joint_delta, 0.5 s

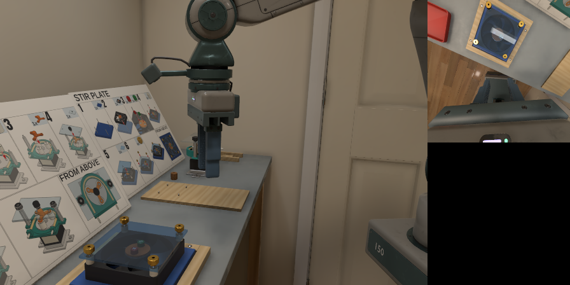R joints -18 21 -16 91 6 69 171, 562 53 182, 0 0 -100, 17 -99 0, 39. Torso joints 406. Base. Camera 609 585 341, -10 -97 -22, -100 10 2

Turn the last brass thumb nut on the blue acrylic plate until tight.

done
